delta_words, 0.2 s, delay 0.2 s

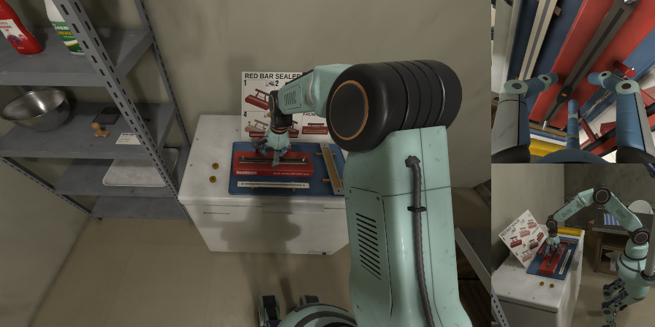R 110 582 488, 0 100 1, 3 -1 100, 54, tips 0 -35 146, 30 17 146, -30 17 146. Base. Head 0 52. Camera 665, 0 79 62, 100 0 0

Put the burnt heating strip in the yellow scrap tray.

R down 9 tipaway 0 close 4t500503500i498500500m501499501 B500500500
